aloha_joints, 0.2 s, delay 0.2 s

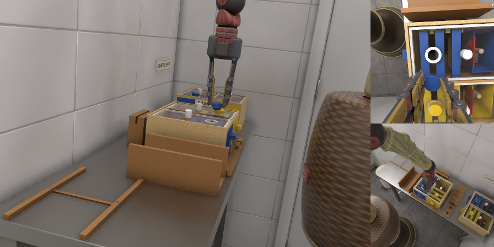R joints 32 11 34 105 -1 29 -115, 432 -254 181, 0 -1 -100, 99 -11 0, 31. Torso joints 388. Base. Camera 384 802 349, 13 -96 -24, -98 -15 11
[0.562, 0.199, 0.594, 1.837, -0.011, 0.509, -2.012, 0.23, 0.388, 0.000, 0.000, 0.000]

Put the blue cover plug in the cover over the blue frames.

[0.472, 0.198, 0.623, 1.863, 0.011, 0.457, -1.941, 0.19, 0.388, 0.000, 0.000, 0.000]
